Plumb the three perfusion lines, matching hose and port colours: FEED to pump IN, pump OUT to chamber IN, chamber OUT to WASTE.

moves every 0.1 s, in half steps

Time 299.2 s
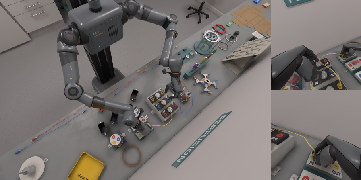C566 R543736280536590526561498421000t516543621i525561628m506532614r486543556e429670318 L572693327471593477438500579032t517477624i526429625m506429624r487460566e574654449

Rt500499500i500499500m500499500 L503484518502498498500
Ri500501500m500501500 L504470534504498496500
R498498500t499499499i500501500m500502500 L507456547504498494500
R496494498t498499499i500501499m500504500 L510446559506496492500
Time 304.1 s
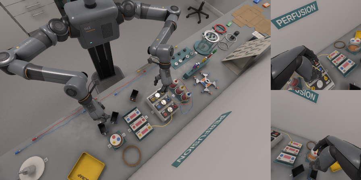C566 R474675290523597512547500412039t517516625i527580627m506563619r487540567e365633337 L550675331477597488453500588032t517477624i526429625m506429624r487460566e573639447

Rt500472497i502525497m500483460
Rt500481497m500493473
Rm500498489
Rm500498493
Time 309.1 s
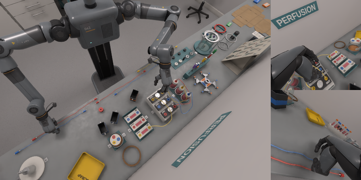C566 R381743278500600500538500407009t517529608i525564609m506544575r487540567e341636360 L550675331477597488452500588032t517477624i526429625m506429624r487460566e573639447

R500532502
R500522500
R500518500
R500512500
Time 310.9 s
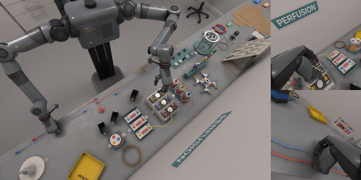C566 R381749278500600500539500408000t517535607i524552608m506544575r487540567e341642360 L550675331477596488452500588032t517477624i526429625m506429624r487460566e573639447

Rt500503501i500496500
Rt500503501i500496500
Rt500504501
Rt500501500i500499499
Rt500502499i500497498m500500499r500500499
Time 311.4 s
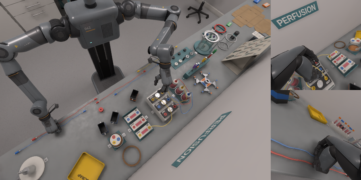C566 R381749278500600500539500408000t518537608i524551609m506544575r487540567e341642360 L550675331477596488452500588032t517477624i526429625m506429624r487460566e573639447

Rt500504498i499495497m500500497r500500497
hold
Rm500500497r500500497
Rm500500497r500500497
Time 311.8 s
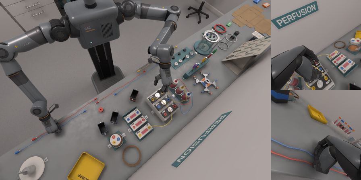C566 R381749278500600500539500408000t518537607i524550609m506544571r487540563e341642360 L550675331477596488452500588032t517477624i526429625m506429624r487460566e573639447

Rm500500497r500500497
Rm500500497r500500497
Rm500500497r500500497
Rm500500497r500501498
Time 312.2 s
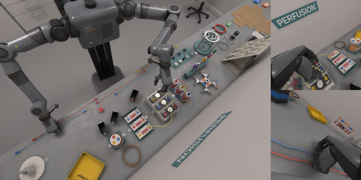C566 R381749278500600500539500408000t518537607i524550609m506544568r487540559e341642360 L550675331477596488452500588032t517477624i526429625m506429624r487460566e573639447

Rm500500497
R498502502r500501499
R498498502r500501499
R500492500
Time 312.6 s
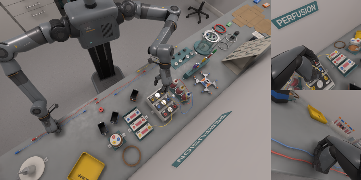C566 R381749278500600500539500408000t518537608i524550609m506544565r487542558e341642360 L550675331477597488452500588032t517477624i526429625m506429624r487460566e573639447

R500484500
R500478502
R500474502
R500468500
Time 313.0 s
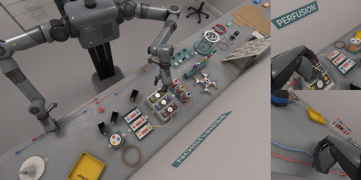C566 R381744278500600500539500408000t518537608i524550609m506544565r487542558e341638360 L550675331477597488452500588032t517477624i526429625m506429624r487460566e573639447

R500466500
R500478500
R500492500
hold
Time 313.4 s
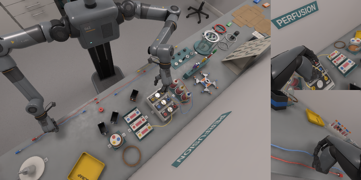C566 R381740278500600500539500408000t518537608i524550609m506544565r487542558e341633361 L550675331477597488452500588032t517477624i526429625m506429624r487460566e573639447

hold
hold
hold
hold
R502500500
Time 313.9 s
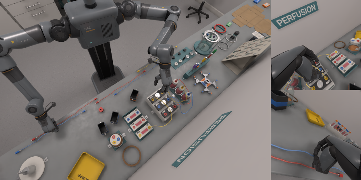C566 R381740278500600500539500408000t518537608i524550609m506544565r487542558e341633361 L550675331477597488452500588032t517477624i526429625m506429624r487460566e573639447

hold
hold
hold
R500496500 L498498500
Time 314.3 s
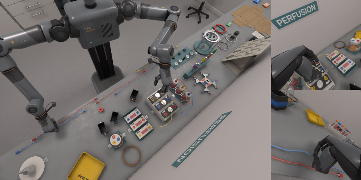C566 R381740278500600500539500408000t518537608i524550609m506544565r487542558e341633360 L550675331477597488452500588032t517477624i526429625m506429624r487460566e573639447

R500490500 L494496500
R500480500 L488494501
R500472500 L484492501
R500460502 L480488499498500502500
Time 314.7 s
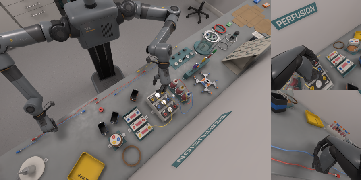C566 R381735278500600500539500408000t518537608i524550609m506544565r487542558e341630361 L547673331477596488452500588032t517477624i526429625m506429624r487460566e573639446

R500446500 L476486499
R498430500 L470484498
R498418502502502500500 L464480500500500502500
R500412504 L464480502
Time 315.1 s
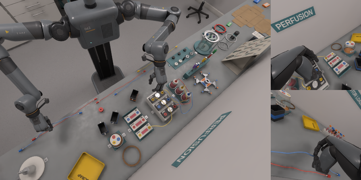C566 R381718277500600500538500407000t518537608i524550609m506544565r487542558e342619365 L540669330475596487452500588032t517477624i526429625m506429624r487460566e573639444

R502406504e496456540 L464482504498500502500
R500400502 L464482504
R502394500 L464482504500502502500
R500394502 L462482506500502502500
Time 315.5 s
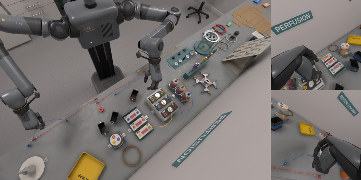C566 R381696278500600500538500407000t518537608i524550609m506544565r487542558e341609374 L532665331474596486453500588032t517477624i526429625m506429624r487460566e573639441

R502396502502500498500 L463484508
R506398502 L469486508
R512402503 L474486506500500502500
R524412505 L478490505
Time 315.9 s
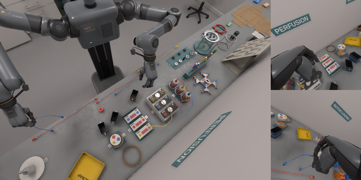C566 R383674278501600500538500407000t518537608i524550609m506544565r487542558e341605382 L525662333473595486453500588032t517477624i526429625m506429624r487460566e572638439

R536424506500502500500 L484492503
R550434509 L490494501
R561444512502502500500 L494496502498500500500
R573452514500504500500
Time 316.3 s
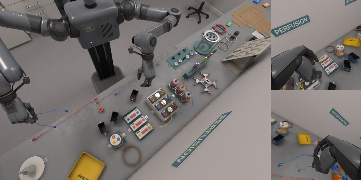C566 R395660280501600500536500407000t518537608i524550609m506544565r487542558e341605382 L523661333473595485453500588032t517477624i526429625m506429624r487460566e572638438

R585458515500504500500
R591460516500504500500 L500500500
R591458516500504500500
R589454517500504500500
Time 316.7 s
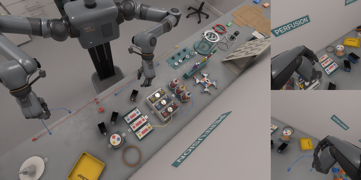C566 R414651284500600500533500406000t518537608i524550609m506544565r487542558e342608374 L523661333473595485453500588032t517477624i526429625m506429624r487460566e572638438

R587448521500504498500
R585444523500504498500
R583442525500504500500
R579438525500504500500e547528421
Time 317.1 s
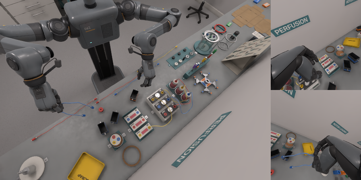C566 R433638289500600500530500405000t518537608i524550609m506544565r487542558e347615358 L523661333473595485453500588032t517477624i526429625m506429624r487460566e572638438

R577436525
R577436527500502500500
R575436527500504500500
R577434525500504500500
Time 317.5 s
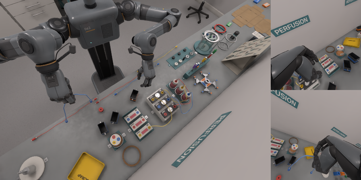C566 R450623294500600500528500404000t518537608i524550609m506544565r487542558e362618342 L523661333473595485453500588032t517477624i526429625m506429624r487460566e572638438

R577436523500504500500
R579442523e586472465
R579450525500502500500e577456483
R579466525500504500500e569454492
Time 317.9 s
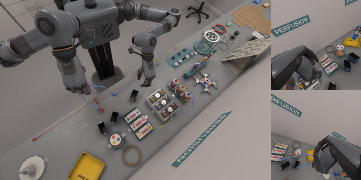C566 R468611299500600500525500403000t518537608i524550609m506544565r487542558e381611334 L523661333473595485453500588032t517477624i526429625m506429624r487460566e572638438

R577484523500504498500e560460498
R573504518e554476497
R569520516500502500500e553492493
R561534514500504500500
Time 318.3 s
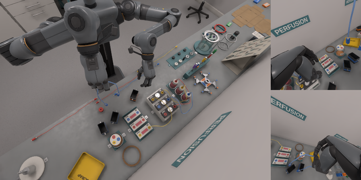C566 R484613304500600501523501403000t518537608i524550609m506544565r487542558e394606332 L523661333473595485453500588032t517477624i526429625m506429624r487460566e572638438

R551542513
R537542510
R528536508498500498500
R516526505
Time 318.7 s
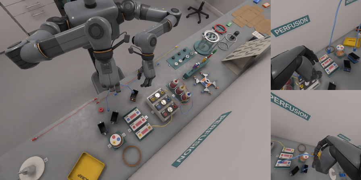C566 R492622305500600500522500402000t518537608i524550609m506544565r487542558e400608331 L523661333473595485453500588032t517477624i526429625m506429624r487460566e572638438

R510516503
R504506500
R502502500
R500500502
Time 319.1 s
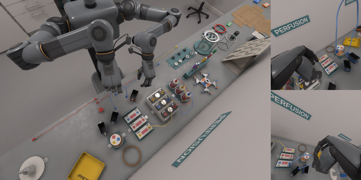C566 R493624306501600500522500402000t518537608i524550609m506544565r487542558e401609330 L523661333473595485453500588032t517477624i526429625m506429624r487460566e572638438

hold
hold
hold
R498498500
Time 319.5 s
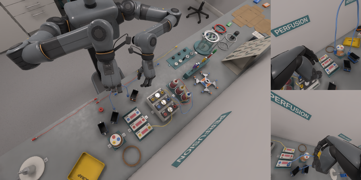C566 R493623306501600500522500402000t518537608i524550609m506544565r487542558e401609330 L523661333473595485453500588032t517477624i526429625m506429624r487460566e572638438

hold
hold
hold
hold
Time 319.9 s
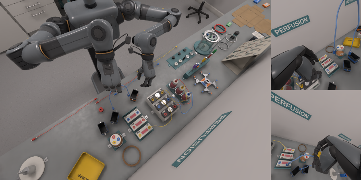C566 R493623306501600500522500402000t518537608i524550609m506544565r487542558e401609330 L523661333473595485453500588032t517477624i526429625m506429624r487460566e572638438

hold
hold
hold
hold
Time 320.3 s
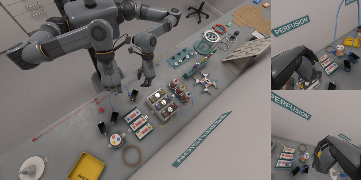C566 R493623306501600500522500402000t518537608i524550609m506544565r487542558e401609330 L523661333473595485453500588032t517477624i526429625m506429624r487460566e572638438

hold
hold
hold
L493502490500502502500
L485504475500506502500
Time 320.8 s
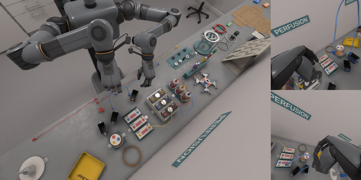C566 R493623306501600500522500402000t518537608i524550609m506544565r487542558e401609330 L522661333472595485454500589032t517477624i526429625m506429624r487460566e572638437

L475508454498510504500
L466510438498512504500
L462508438498510504500e482512439
L461506448498508504500e481506447
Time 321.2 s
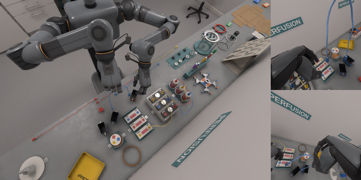C566 R493623306500600500522500402000t518537608i524550609m506544565r487542558e401609330 L515663321469594487461500592032t517477624i526429625m506429624r487460566e569642425

L464502466e484502459
L467500480498502500500e486504467
L477500489e489504477
L484498495
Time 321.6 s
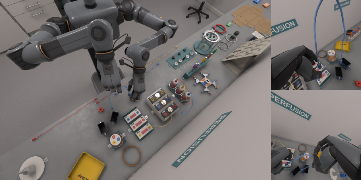C566 R493623306501600500522500402000t518537608i524550609m506544565r487542558e401609330 L508664315468594487463500593032t517477624i526429625m506429624r487460566e566642418

hold
L498500500
hold
hold
